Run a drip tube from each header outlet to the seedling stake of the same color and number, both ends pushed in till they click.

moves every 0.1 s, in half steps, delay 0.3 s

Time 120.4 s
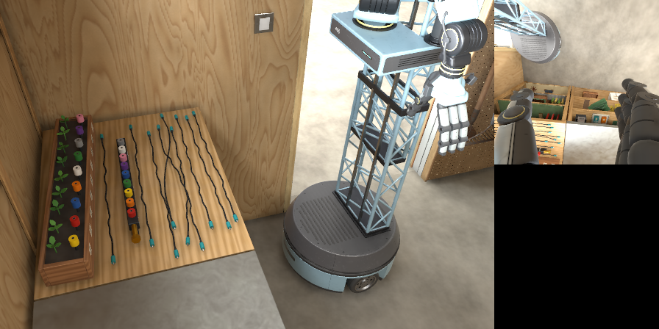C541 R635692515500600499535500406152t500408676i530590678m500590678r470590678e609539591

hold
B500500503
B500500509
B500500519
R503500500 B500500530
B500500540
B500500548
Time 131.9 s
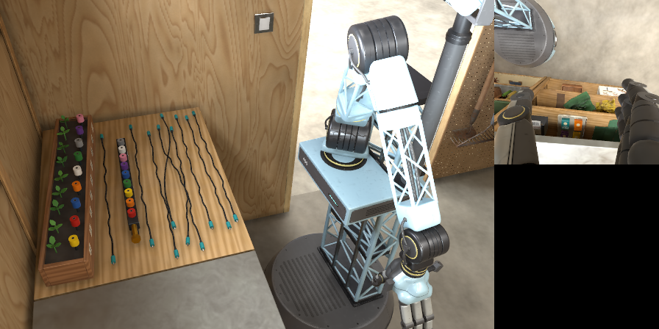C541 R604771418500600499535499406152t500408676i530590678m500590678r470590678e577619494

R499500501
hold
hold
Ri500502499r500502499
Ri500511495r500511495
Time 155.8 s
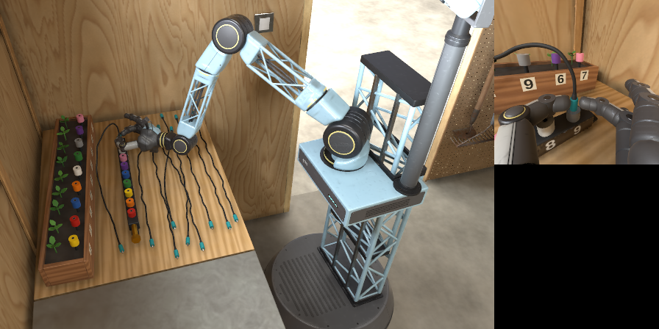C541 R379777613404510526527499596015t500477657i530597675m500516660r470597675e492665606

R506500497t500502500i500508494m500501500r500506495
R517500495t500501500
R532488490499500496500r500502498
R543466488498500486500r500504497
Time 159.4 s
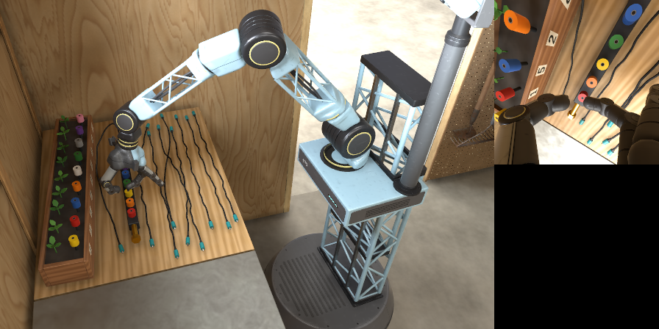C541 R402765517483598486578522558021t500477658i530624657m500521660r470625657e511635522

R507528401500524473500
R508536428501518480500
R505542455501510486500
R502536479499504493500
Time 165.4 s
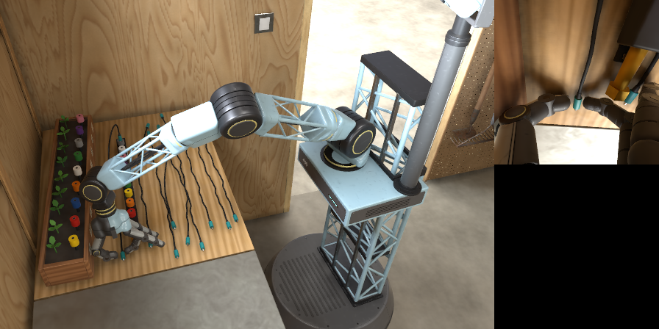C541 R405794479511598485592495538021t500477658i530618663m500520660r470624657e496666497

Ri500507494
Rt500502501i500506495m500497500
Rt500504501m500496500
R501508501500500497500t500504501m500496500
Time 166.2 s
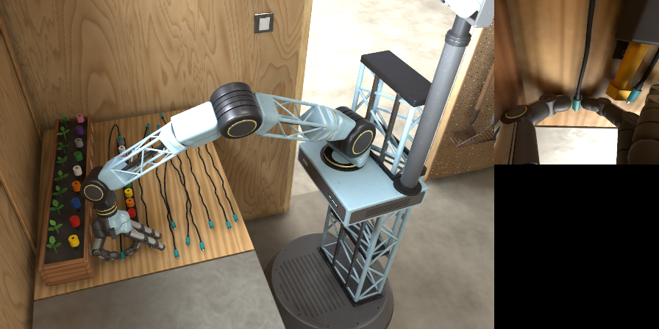C541 R405795479511598484594495535013t500480657i530625657m500516660r470624657e496667497

Rt500501499i500499501m500495497r500499501
Rt500511494i500496503m500480487r500494505
Rt500519488i500493506m500468475r500493506
Rt500522486i500493506m500466473r500492506
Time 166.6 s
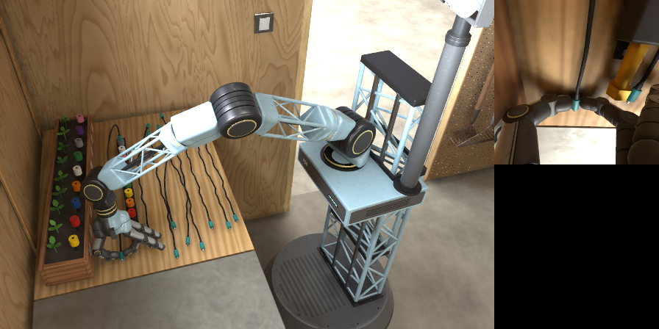C541 R405795479511598484594495535009t500482657i530625657m500514660r470624657e496667497

Rt500523486i500492506m500466474r500492506
Ri500492506r500492506
Ri500492506r500492505
Ri500492506m500465472r500492505
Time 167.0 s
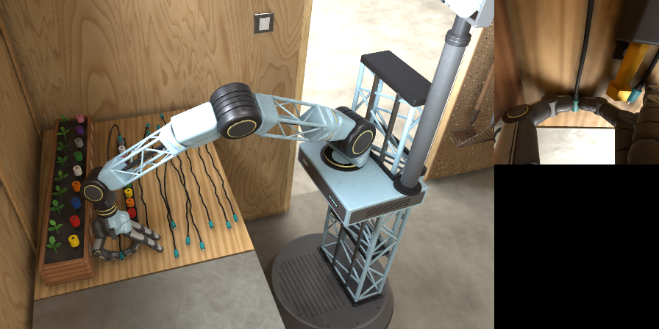C541 R405795479512598484594494535005t500483656i530619662m500512658r470615664e496667497

R501502499r500492505
R501496499i500492506r500492505
R500480500t500522485r500492504
R500458503i500492505r500493503
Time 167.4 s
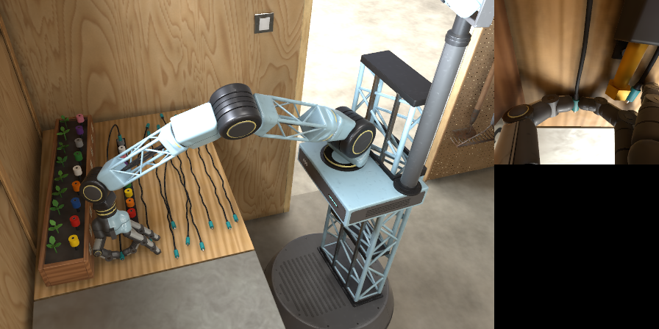C541 R405795479513598485593493535005t500484656i530616664m500512659r470606671e496667497

R502438514500496506500t500520487i500495504m500468476r500494503
R503420536502492514500t500517489i500492505m500472480r500491504
R502412558503488521500t500514492i500492505m500476485r500491504
R499414576506484527500t500511494m500481489
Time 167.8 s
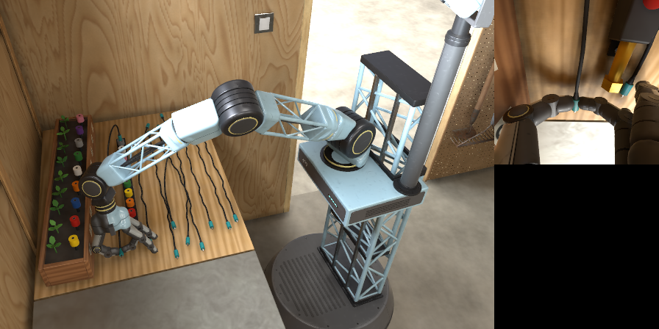C541 R405787480511598485593495536005t500484656i530607670m500512659r470596675e498662498

R492424586507482529500t500510494i500499500m500483490r500499500
R481430585509482530500t500511493i500502499m500481488r500503499
R466434588510482532500t500514491i500502499m500477485r500505498
R456438586510482532500t500516490m500474482
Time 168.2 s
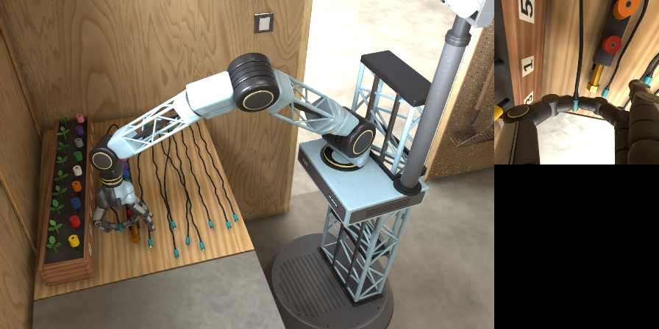C541 R404770495494599488588510546005t500483657i530600675m500512659r470588679e509645504

R449444584510484532500t500519488i500502498m500471479r500503499
R444450584508484533500t500521486m500468475r500502499
R444456584508484533500t500523484i500501499m500465472
R444462587510484534500i500496502
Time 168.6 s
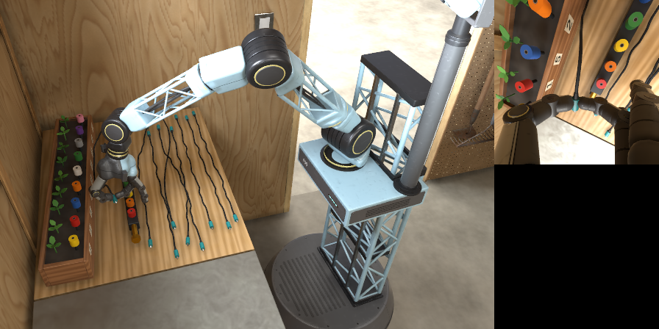C541 R395756513473596492577526558005t500483657i530602674m500512659r470593677e515635513

R447470587514486536500
R451478586518486535500i500496502
R454486583520488533500i500497501
R455490581523490534500
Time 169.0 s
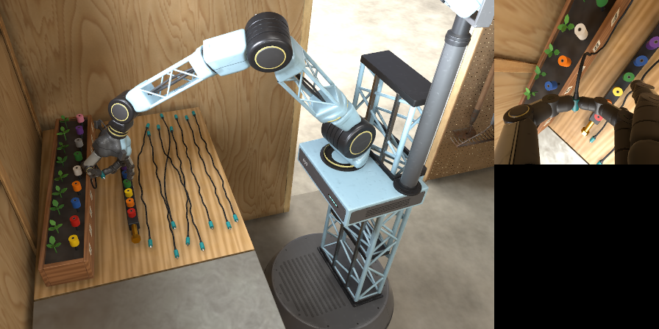C541 R383748531452587495562538569005t500484657i530600674m500512659r470594677e516630525

R455494579524494532500i500497501
R457496572525496531500
R459496567527496532500
R462498568528496531500
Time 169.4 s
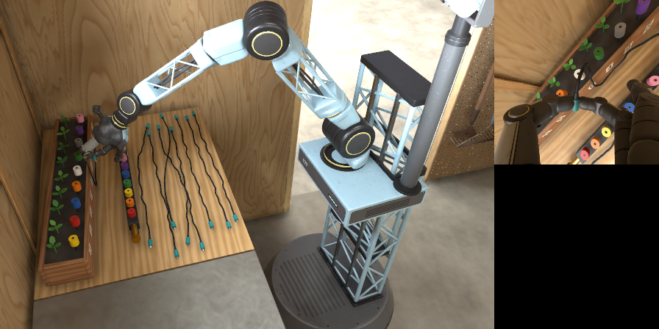C541 R373745549433574503547539579004t500484657i530597675m500512659r470594676e514628536

R463498569528498531500e472518547
R464500565528498528500e469524534
R466500561528498528500e466528525
R469502561530498530500
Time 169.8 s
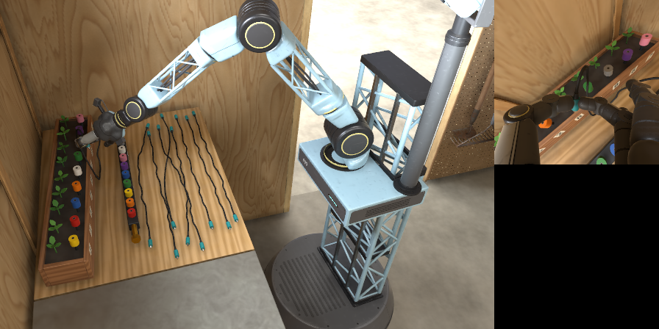C541 R364744564419556514537531588004t500484657i530596676m500512659r470594676e509630547

R472506555530500530500
R475510550530502530500
R475512547530502530500
R474520546530504527500
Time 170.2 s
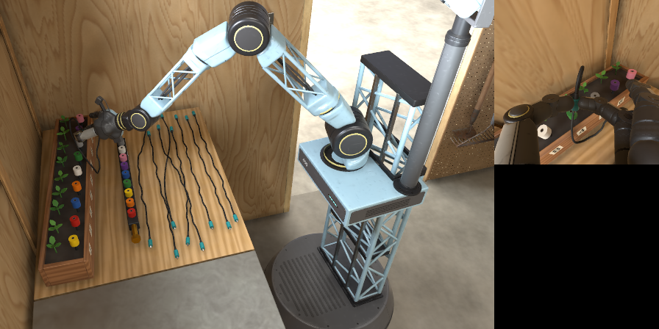C541 R358743575410538522531519593004t500484657i530596676m500512659r470594676e504635551

R474528540526506522500
R478536526518506516500
R481534515509504510500
R487526509504502504500t500522484i500498501m500466473
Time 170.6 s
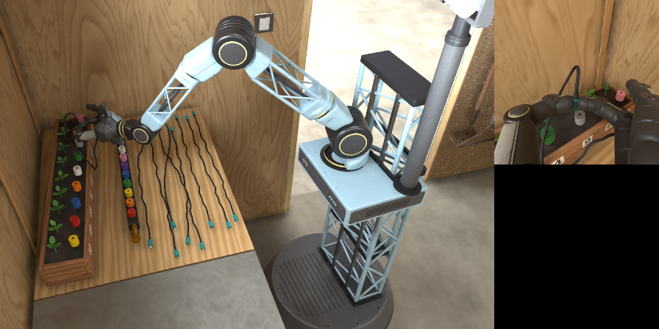C541 R352746586405513530531504595004t500484657i530596676m500512659r470594676e491649550

R493512504t500519487i500495502m500470478r500496501
R499504501501500501500t500516490i500491503m500474483r500492503
Rt500514492i500492503m500476485r500492503
Rt500512494i500497501m500480489r500497501
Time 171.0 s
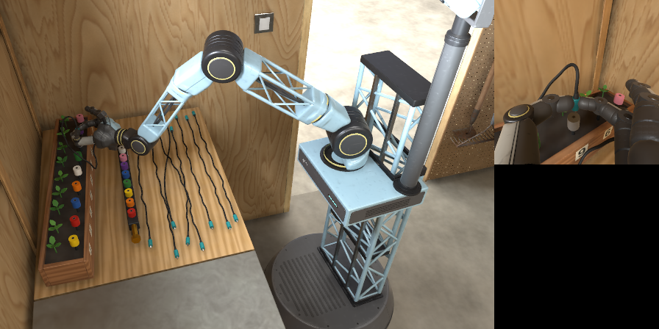C541 R349752588405508532532501595005t500484657i530594677m500512659r470593677e485656549

Ri500502499r500503499
Ri500505498r500505498
Ri500505498m500480488r500505498
R497508500500500497500
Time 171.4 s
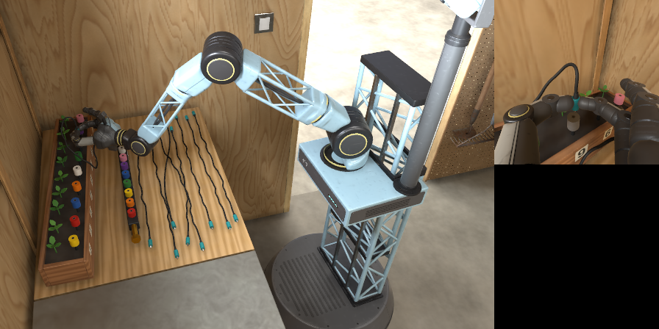C541 R349752588405507532532500595005t500483657i530588679m500512660r470588679e485657549

R492516500499500493500i500503499r500503499
R492520500
R497516500
R500514500
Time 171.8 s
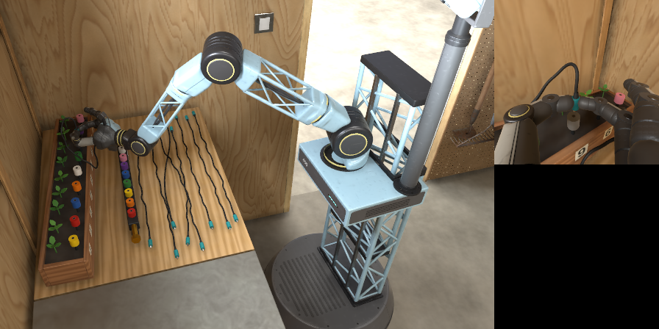C541 R348753588406509532532500595005t500484657i530593677m500512660r470592677e485657549

R500512500
R500512500
R500514500m500479487r500501500
R499514501t500515491m500475484
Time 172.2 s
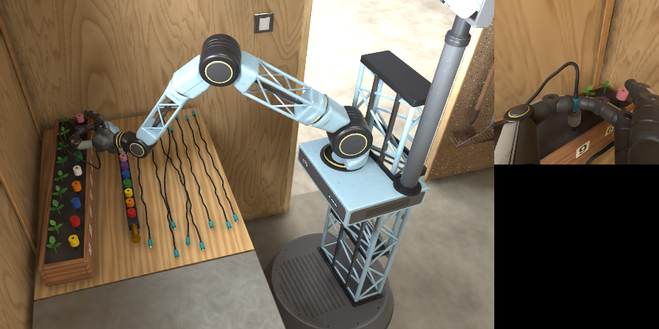C541 R348757588406510532532500595005t500484657i530594676m500512660r470594677e483659549

Rt500518489m500472480
R500510500t500520487m500469477
Rt500523485m500466473
Rt500525482m500463468
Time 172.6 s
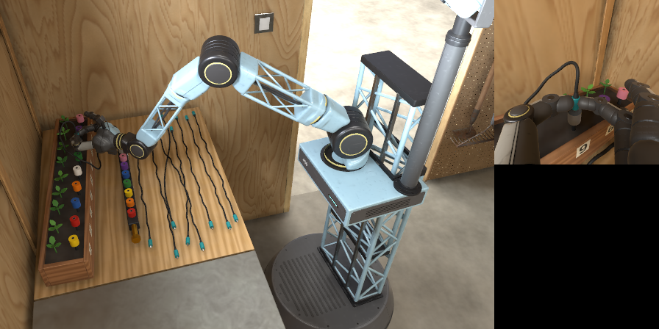C541 R347757588406510532532500595005t500484657i530594676m500511660r470595676e483660549

R500514500
R500520500
R500526500
R501534501
R501534501
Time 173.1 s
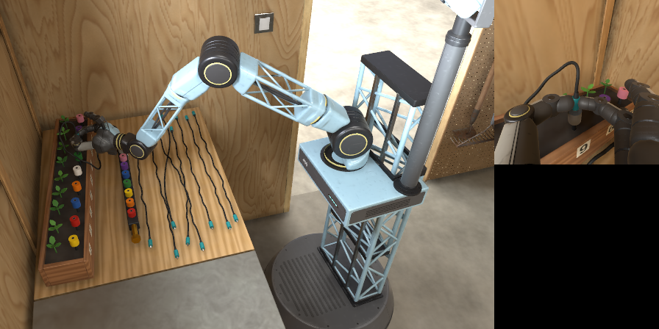C541 R347758588406509532532500595004t500484657i530594676m500512660r470595676e483661549

hold
R501518501
R501508501e500500492
R501500501
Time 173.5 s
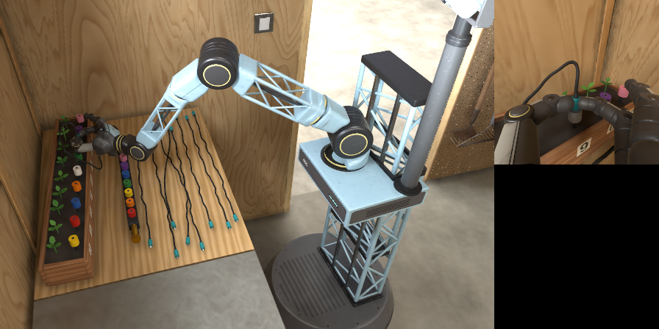C541 R347759588406509532532500595004t500484657i530594676m500512660r470595677e482662550

R501496501
R501494501
hold
hold
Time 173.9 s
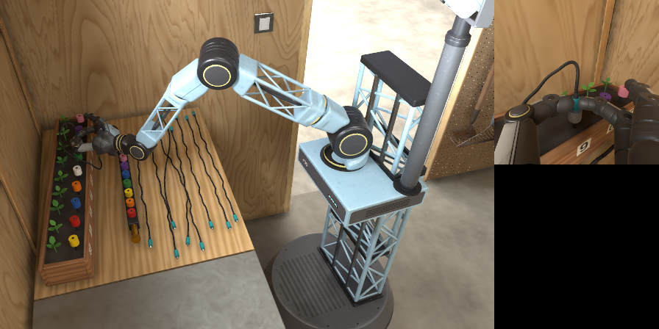C541 R347759588406510532532500595004t500484657i530594676m500512660r470595677e482661549

Rt500524484i500502499m500463470r500501499
Rt500516490i500511495m500474482r500510495
Rt500502497i500517491m500495495r500519489
Rt500494501i500522486m500508500r500521487
Rt500494500i500519486m500509500r500519486
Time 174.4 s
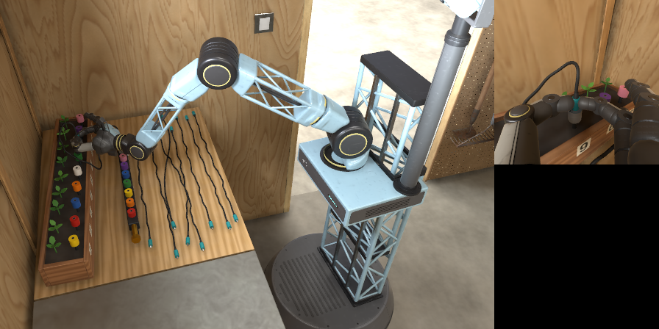C541 R347759588406510532532500595004t500484657i530598675m500512660r470597675e482661548

Rt500494501i500514489m500510501r500518485
Rm500504501r500515487
Rt500499500r500510490
R506502497t500499500m500501500
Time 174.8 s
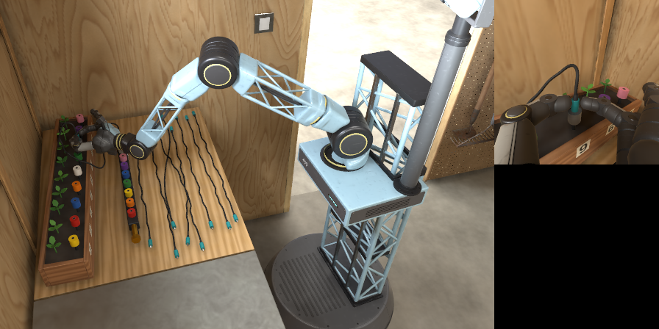C541 R347758588406510532532500595018t500478658i530621660m500520660r470622659e483660549

R514502495t500496500m500504500r500502498
R527494491499500496500t500492501m500507500r500502498
R539472486495500488500t500489501m500510500r500501500
R547448484492500480500t500488502m500511502r500499502e561418487
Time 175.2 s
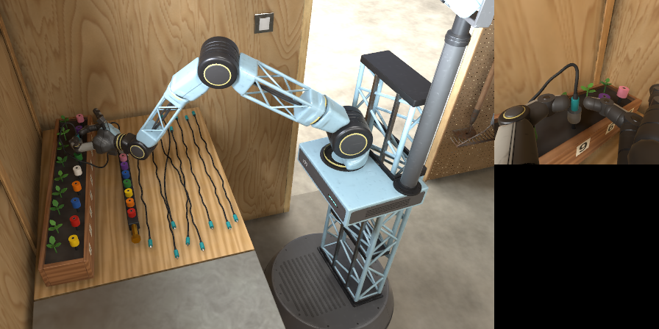C541 R348758588406510531532500595023t500476658i530624657m500522660r470629652e483660548

R546430485490502471500t500488507m500511507r500498502e579404480
R540422485489502464500t500489511m500511512r500497503e590402483
R537420488486500461500t500490514m500511514e591410487
R540428488485498462500m500506509r500497503e585424490
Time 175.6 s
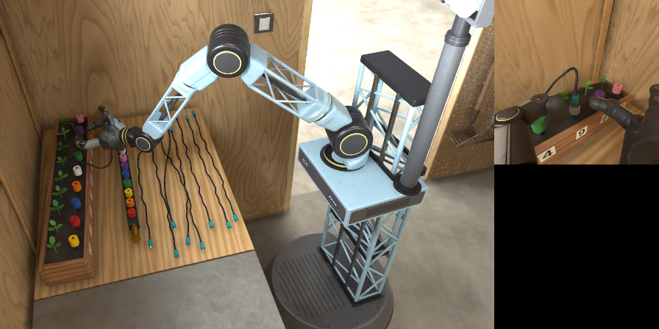C541 R357750585408523531532500595048t500464660i530624657m500535663r470628654e494645546

R544450486477498466500
R549474485472498472500
R553494487469498475500
R556504484467498476500
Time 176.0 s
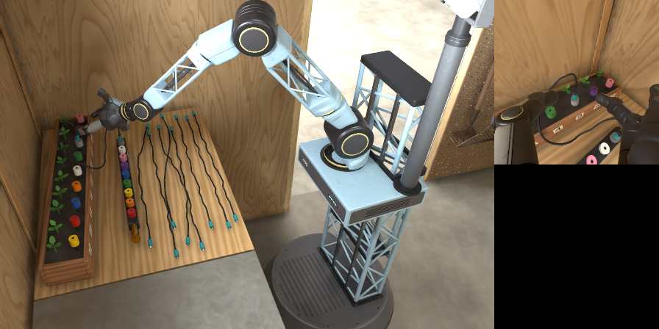C541 R365737582415546527532502595069t500453674i530624657m500546676r470626656e508632545

R560510480467500476500t500500499
R567512479469502475500
R574516471470504473500t500499500
R581518464470506473500
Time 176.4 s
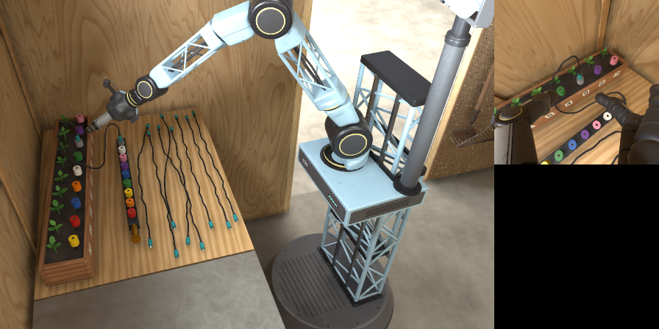C541 R378736578426567512533519592069t500453675i530624657m500545677r470625657e521622555

R587522459473508473500
R593524456476510473500
R596528453479512474500
R597532455481514476500t500502496m500498496
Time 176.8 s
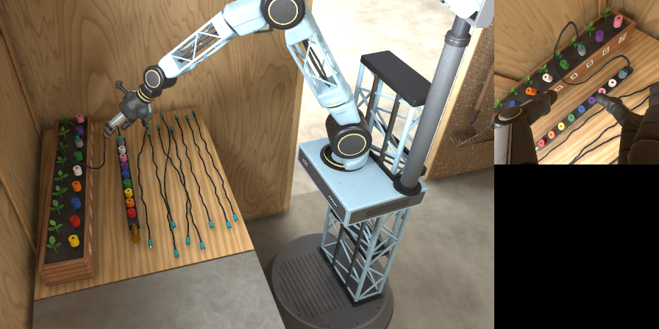C541 R393740572438579501540530586070t500452675i530624657m500545677r470625657e528618556

R595532456484516477500t500506491m500494491
R596532453484516477500t500509487m500492487
R594530452487516477500t500510487m500491488
R596530453487516477500t500509491m500491492
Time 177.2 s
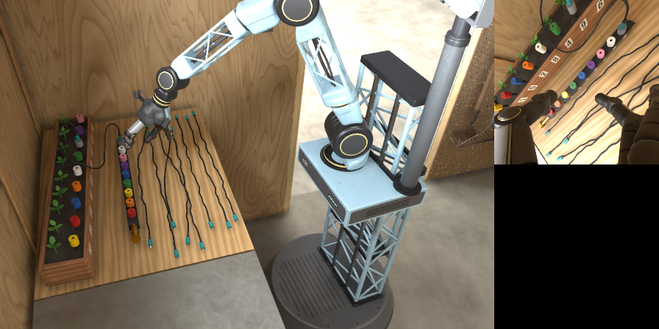C541 R416746561453588493555535576063t500455671i530624657m500542672r470625657e538613551

R594530452490516477500m500490496
R596530451490516477500t500503498m500490499
R593530450491516478500t500502500m500495500
R596530451493516477500t500503501m500495500
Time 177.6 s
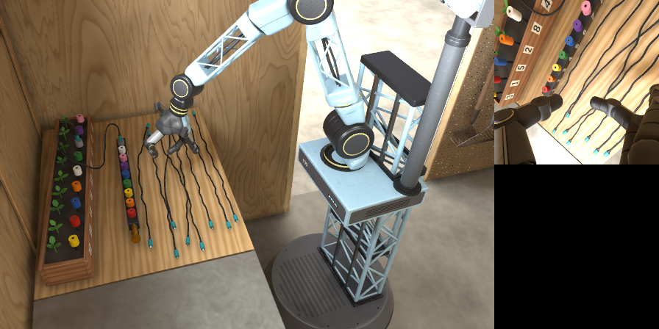C541 R436752551467594489569532565040t500467658i530624657m500530660r470625657e545610548

R594530452493516477500t500505502m500496500
R593528450495516477500t500506501m500497500
R593528450495516477500
R594528449497518476500t500504500
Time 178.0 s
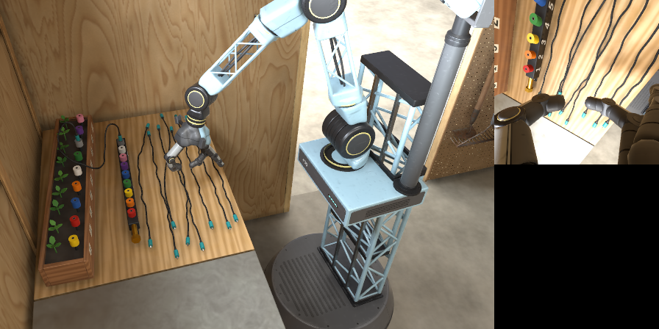C541 R457758540480597486580525554029t500470658i530624657m500522660r470625657e552608545

R594528449498520474500t500501499i500499501m500495498r500499501
R593528450500520476500t500499500i500501500m500499500r500499500
R589532452500518476500t500502500m500501500r500500499
R577538460502516479500r500501499
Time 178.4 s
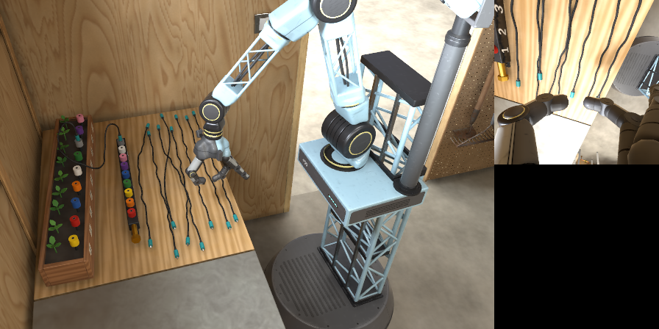C541 R477764530494599486590512542022t500475658i530624657m500520660r470625657e556607543

R552544471502512485500
R531544483502508490500
R516534494i500502498
R507520499
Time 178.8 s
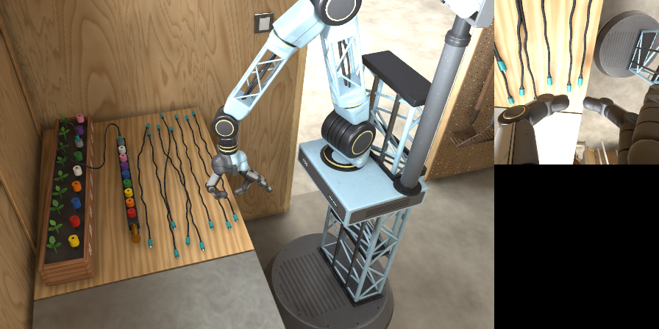C541 R493771521506599487595499531021t500476658i530623658m500521660r470625656e555608538

R501508501499500499500
R499502501
hold
hold
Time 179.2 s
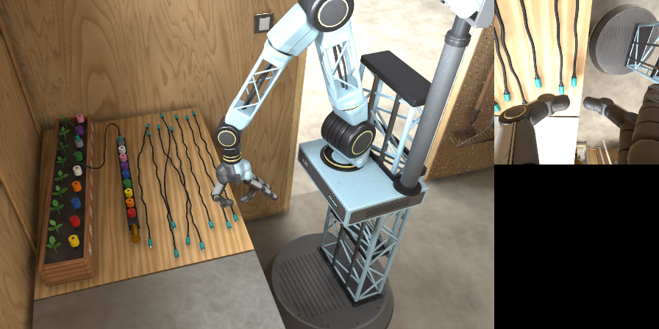C541 R495776520508599487595497530021t500477658i530623659m500521660r470625657e551609535

R497522500500498500500
R494546500e452518489
R493564501501496501500
R494568503
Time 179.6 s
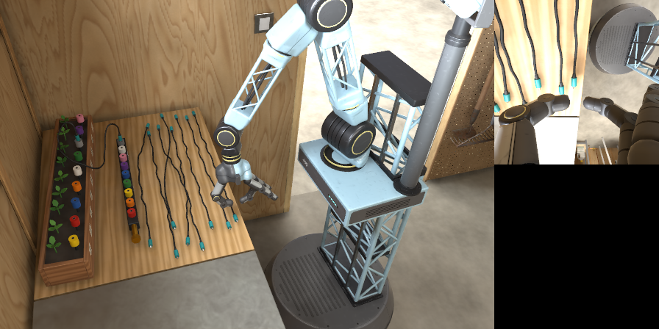C541 R495777520508599486595496530021t500477658i530623659m500521660r470625657e551610535

R499558501
R499544499
R500526500
R500516500
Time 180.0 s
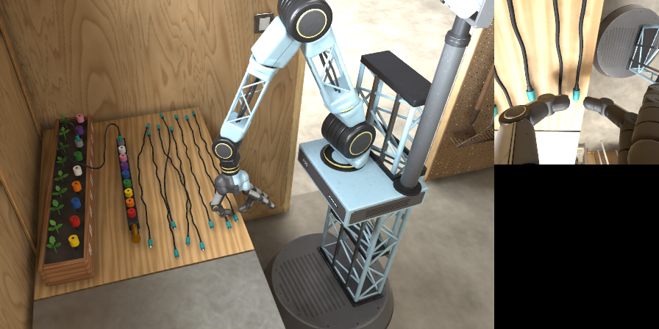C541 R494791520508599487595496532021t500477658i530623659m500521660r470625657e535617531

R500512500t500499501
R503508500i500502498m500499500
Rm500495500
hold
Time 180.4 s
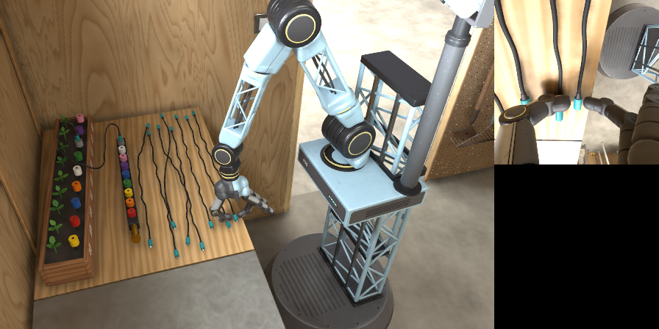C541 R493795520507599487595497532020t500478656i530623659m500521660r470625657e532619531

Rm500495500
Rm500495500
Rm500495500
Rm500495500
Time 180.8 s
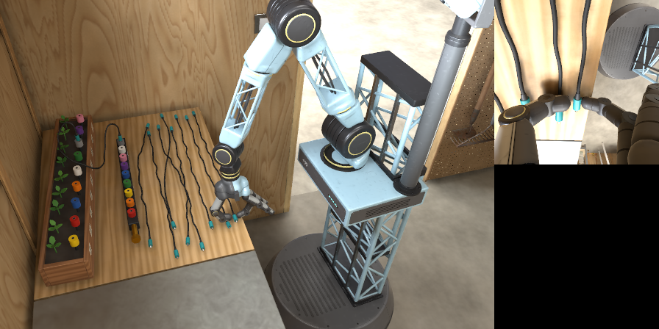C541 R494795520507599487595498532015t500478656i530622659m500516660r470625657e532618532

Rm500495500
Rm500495500
Rt500505500i500502498m500493496r500498501
Rt500515494i500499501m500479485r500494505
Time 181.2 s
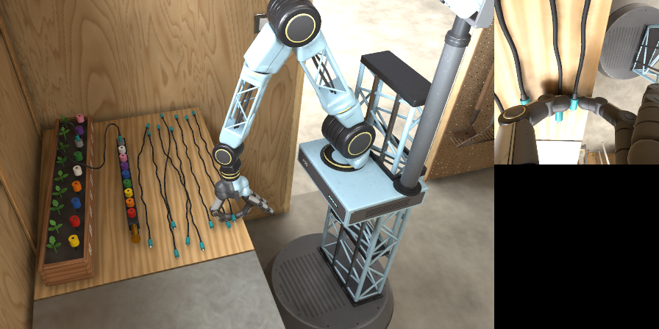C541 R494795520507599487595498532010t500478656i530622659m500511660r470625657e532618532

Rt500524487i500496504m500468473r500493506
Rt500525485i500493506m500465470r500492506
Rt500525485i500491506r500492506
Ri500492506r500492506
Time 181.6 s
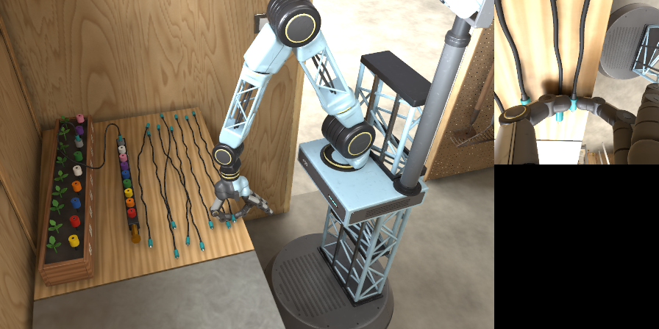C541 R493795520507599487595498532005t500480656i530620661m500508659r470620661e532619531

Rt500525485i500492505m500464470r500492505
Ri500492505r500492505
Rm500463469r500492505
Rt500526484i500494503r500492505
